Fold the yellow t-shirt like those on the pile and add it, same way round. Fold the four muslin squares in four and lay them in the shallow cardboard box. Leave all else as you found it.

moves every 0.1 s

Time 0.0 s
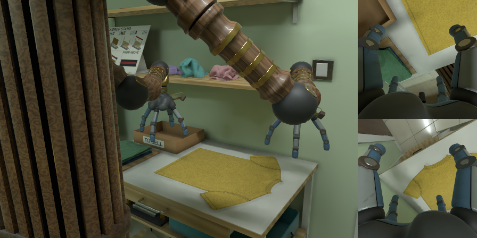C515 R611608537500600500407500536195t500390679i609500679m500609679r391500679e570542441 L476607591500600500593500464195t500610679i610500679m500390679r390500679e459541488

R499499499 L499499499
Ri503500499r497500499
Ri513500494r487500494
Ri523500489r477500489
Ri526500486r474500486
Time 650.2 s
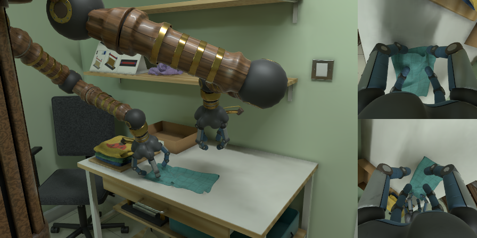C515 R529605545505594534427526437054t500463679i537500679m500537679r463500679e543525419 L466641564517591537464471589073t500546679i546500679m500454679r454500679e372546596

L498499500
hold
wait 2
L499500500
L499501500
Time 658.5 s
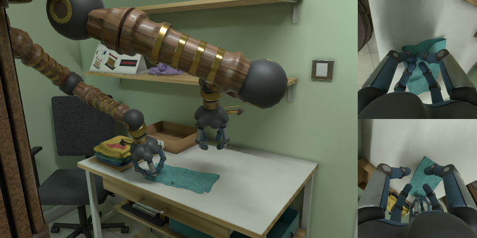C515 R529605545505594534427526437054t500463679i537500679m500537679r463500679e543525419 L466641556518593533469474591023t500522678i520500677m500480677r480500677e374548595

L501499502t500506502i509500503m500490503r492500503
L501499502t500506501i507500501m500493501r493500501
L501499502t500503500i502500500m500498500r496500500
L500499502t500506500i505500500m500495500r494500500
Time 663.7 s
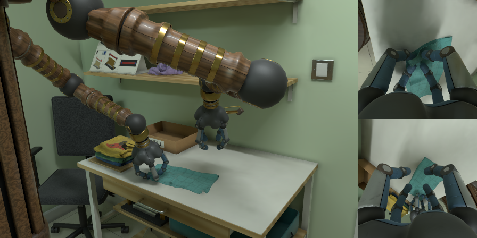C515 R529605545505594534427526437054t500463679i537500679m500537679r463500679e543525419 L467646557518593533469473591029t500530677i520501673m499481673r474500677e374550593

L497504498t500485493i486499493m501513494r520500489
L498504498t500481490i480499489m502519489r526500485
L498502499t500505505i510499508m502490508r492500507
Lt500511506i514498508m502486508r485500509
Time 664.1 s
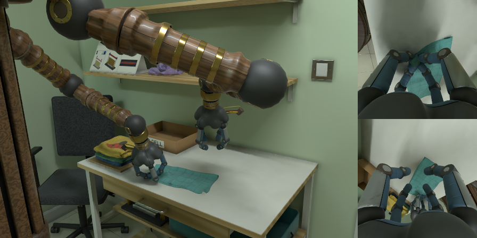C515 R529605545505594534427526437054t500463679i537500679m500537679r463500679e543525419 L466647556517593533469473591011t500519673i512502671m498488670r488501671e374550593

L498501498t500501501i500498501m502499502r499499502
Lt500485492i486498492m502513493r520500488
L498504498t500479489i479498487m502521488r529500482
L498503499t500486492r521500486
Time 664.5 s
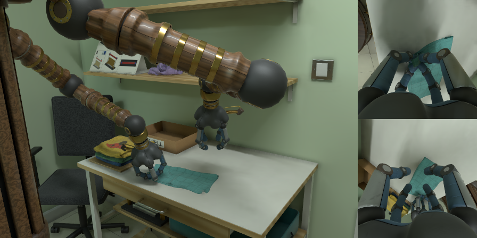C515 R529605545505594534427526437054t500463679i537500679m500537679r463500679e543525419 L466647555517593533469473591009t500518674i511502671m497489671r489501671e374550592

L498503498i482498488r518499488
L498503498t500487492
L498503498m503517489
L497504498
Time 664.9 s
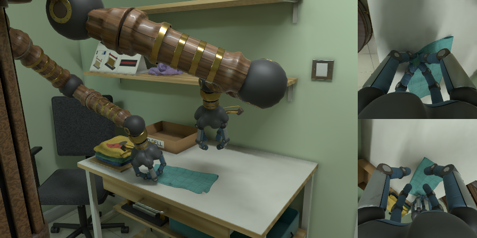C515 R529605545505594534427526437054t500463679i537500679m500537679r463500679e543525419 L466647555518593533469473591008t500518674i511503671m497490671r489501672e374551592

L497504498
hold
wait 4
L498501499
L499498499
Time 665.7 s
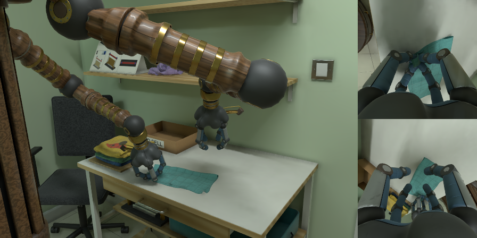C515 R529605545505594534427526437054t500463679i537500679m500537679r463500679e543525419 L465647555517593533469473591008t500518674i511503671m497490671r489501672e374551592

L500493500i481497488
L500488500
L500486500
L500486500t500486492
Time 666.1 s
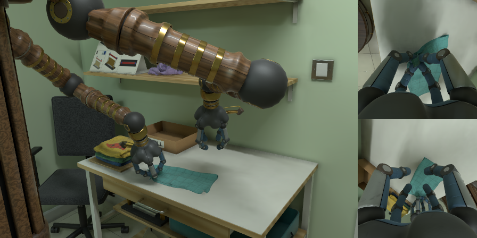C515 R529605545505594534427526437054t500463679i537500679m500537679r463500679e543525419 L466643555517593533469473591008t500518674i511502672m497490671r489501672e374549593

L500486500i481498488
L500487501m503518488
L500487501r518499488
L500487500
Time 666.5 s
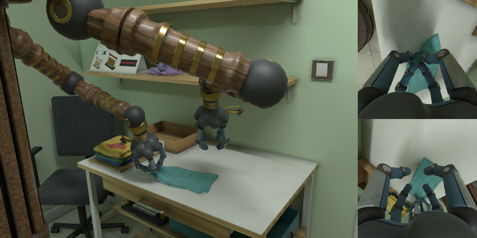C515 R529605545505594534427526437054t500463679i537500679m500537679r463500679e543525419 L466637555517593533469474591008t500518674i511502672m497489671r489501672e375547595

L499488500
L499490500i480498487r519499487
L500492500
L500494500
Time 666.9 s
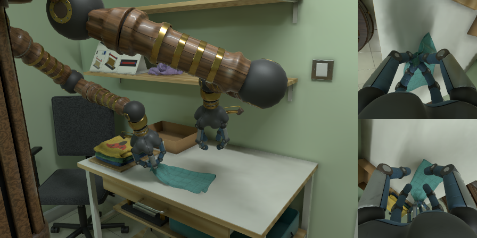C515 R529605545505594534427526437054t500463679i537500679m500537679r463500679e543525419 L467632555517593533469474591008t500518674i511502672m497489672r489501672e375546596

hold
hold
hold
hold
L503493498
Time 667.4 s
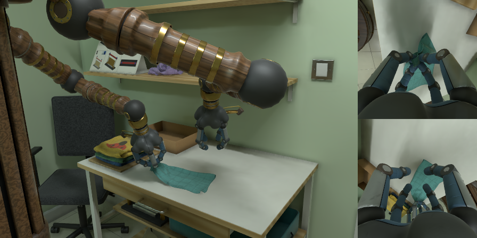C515 R529605545505594534427526437054t500463679i537500679m500537679r463500679e543525419 L467632555517593533469474591008t500518674i511502672m497489672r489501672e375546596

L507486497500501500500
L511479496501502500500
L515474496501503499500
L516471496500503499500e516485503
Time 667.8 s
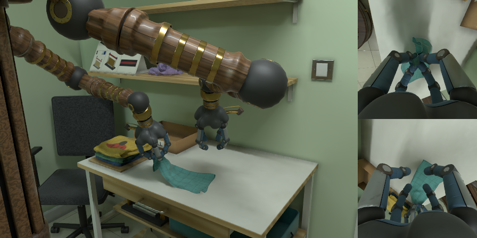C515 R529605545505594534427526437054t500463679i537500679m500537679r463500679e543525419 L473622553519592533472473592008t500518674i511502672m497489672r489501672e380542596

L514471497500503500500
L511471499500503500500
R498499500500499500500i499500500m500499500r501500500 L509471501500504500500
R500496498501498500500m501500500 L508471503500508500500
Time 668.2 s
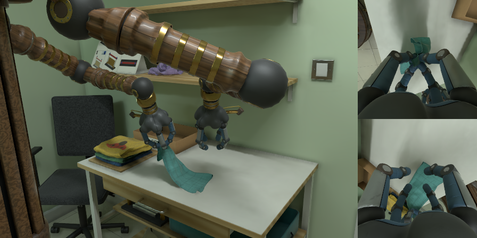C515 R529605545504594534427526437054t500463679i537500679m500536679r463500679e543525419 L479609553521593532478473594008t500518674i511502672m497489672r489501672e385536598

R502493496502497500500m501500500 L508470504500512500500
R503490493502497501500t500503499i495500498m500495498r505500498 L507469505500514500500t500486491
R504488492502497501500t500502500i499500500m500499500r501500500 L506469505499514500500m503519487
R505486491503497500500t500502499i497500499m500497499r503500499 L506469505499514500500
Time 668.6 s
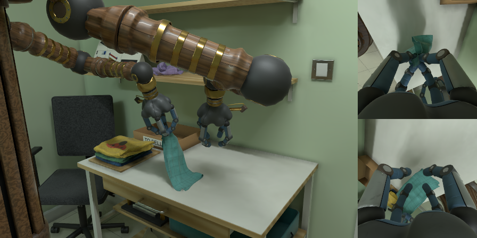C515 R531601542502593537430528434049t500465678i534500678m500534678r466500678e543522414 L483595555527593526499473596008t500518674i511502672m497489672r489501672e385526604

R505485490503497500500t500500501i501500501m500501501r499500501 L506471506499514501500e498474512
R504485491502497501500t500501499i497500499m500498499r503500499 L505474505500514501500
R503486493502497501500t500504499i493500498m500493498r507500498 L503477505500514500500
R501486494502497501500t500500501i501500501m500501501r499500501 L502480505499513500500
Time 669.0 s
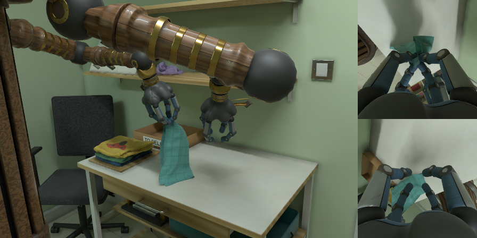C515 R533595538499591541433530432043t500467677i530500677m500531677r470500677e543519407 L485584558531593520520474594008t500518674i511502672m498489672r489501672e383515608

R500486493502498500500t500499501i503500501m500502501r497500501 L501482505500513500500
R499487493502498500500 L500483504500514500500
R500487493502498501500 L500482504500514500500
R499486494502497501500 L500483504500514500500
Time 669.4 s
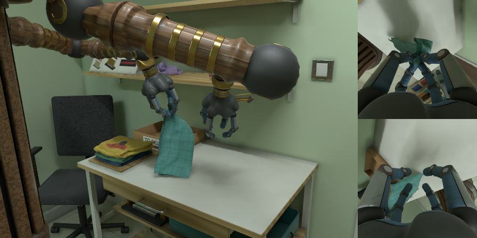C515 R534589535497590544435531431048t500466679i534500679m500534678r466500679e542516401 L486577559534593513540474588009t500518674i512502672m498489672r490501672e379508612

R499486494 L500485504500514500500
R499486493501498501500t500503498i495500498m500496498r505500498 L499486504500514501500
R498486493502497501500t500499500i501500500m500501500r499500500 L499486504500514501500
R498486493502498500500t500502499i496500499m500497499r504500499 L499487504500514500500
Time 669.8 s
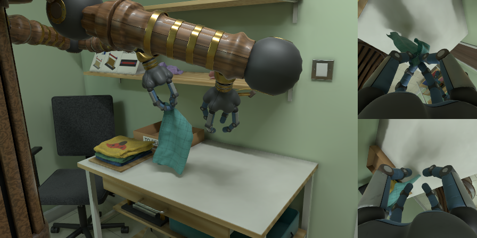C515 R534583533494589546437532429046t500466678i533500678m500533678r467500678e542513397 L486571561535594505558474577009t500518674i512502672m498489672r490501672e376502614

R498487494502498500500t500499501i501500501m500501501r499500501 L498488504500514500500e493487504
R497487495502497501500t500501500i498500500m500499500r502500500 L498489504500513500500
R497487495502498501500t500505498i493500497m500493497r507500497 L498490503500513500500
R497488495502498501500t500500501i499500500m499500500r501500500 L498491503500514500500
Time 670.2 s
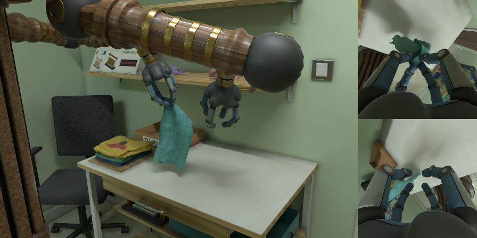C515 R533578530492587548439534428040t500469677i528500677m500529676r472500677e540511392 L486567562535594498573474563009t500518674i512502672m498489672r490501672e372497616

R497488496502497500500t500502500i496500499m500496499r504500499 L498492503500514500500
R497489497502498500500t500498501i505500502m500504502r495500502 L498494503500514500500
R497489497501498501500i503500502m500504502r497500502 L498495503500514500500
R497489497501498501500t500499501i504500502m500503502r496500502 L498495503500514500500
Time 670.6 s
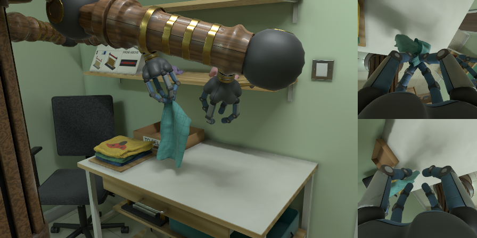C515 R532573529489586550441535427045t500468678i532500679m500532678r469500679e540509390 L486564563533594491585474545009t500518674i512502672m498489672r490501672e370495617

R497490497502498500500 L497495502500514500500
R496490497502499501500e500495498 L497495502500513499500
R496490497502499501500e500495497 L497495503501513499500e499496501
R496490497502498500500e499498497 L497495503501514500500e500495501
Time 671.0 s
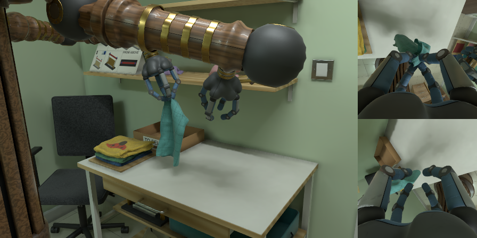C515 R531569528488584552443537427045t500468679i532500679m500532679r468500679e539507387 L485562564531594485593473526009t500518674i512502672m498489672r490501672e368494617

R497490497501498500500e499499498 L497496502500514500500e501498500
R497491497501498501500e499500498 L497496502500514500500
R497492498502498501500e499500498 L497497503500514500500
R497491498502498501500 L497497503500514500500
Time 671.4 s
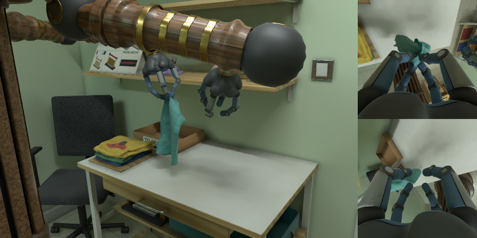C515 R530565527485583554445538426045t500468679i532500679m500532679r468500679e538507385 L484561565527594479596474505009t500518674i512502672m498489672r490501672e368493617

R497491498 L497497503500513499500
R498492498501498500500 L496497502500513499500
R497492498502498500500 L496498502501514500500
R497493498 L497498502501512500500
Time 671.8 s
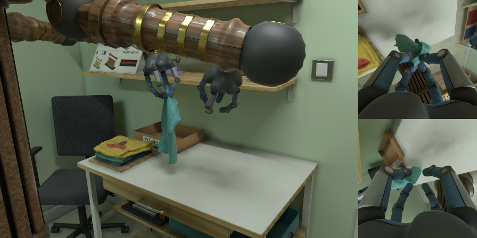C515 R530562526483582555446539425045t500468679i532500679m500532679r468500679e537506383 L483560566523594474595473484009t500518674i512502672m498489672r490501672e368494617

R498495498501499501500 L498498500500508500500e505521496
R498496499501499501500 L498499501500505500500e503534494
R498496500501499500500 Le502521496
hold
